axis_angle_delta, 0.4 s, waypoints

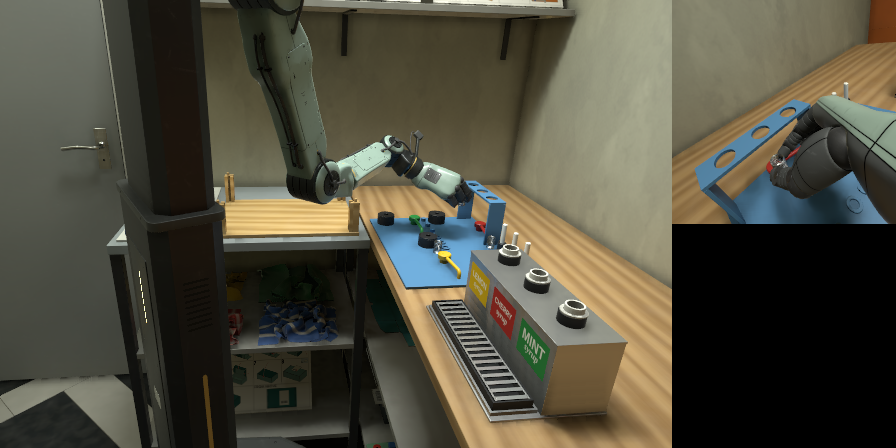R 725 67 114, 76 5 -65, 7 -100 0, 5, tips 19 39 148, 21 74 149, 8 53 77, -13 51 68. Base. Camera -309 -800 533, 53 77 -37, 83 -56 3

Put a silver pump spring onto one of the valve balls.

position: -4.3 -5.6 5.5; rotation: -0.90 -0.25 0.36 2.2; gripper: 0.0; thumb: 0.2 1.5 -0.5; index: 0.2 -1.4 -0.5; middle: 0.0 0.0 -0.1; ring: 0.0 0.0 0.0
base: 0.0 0.0 0.0
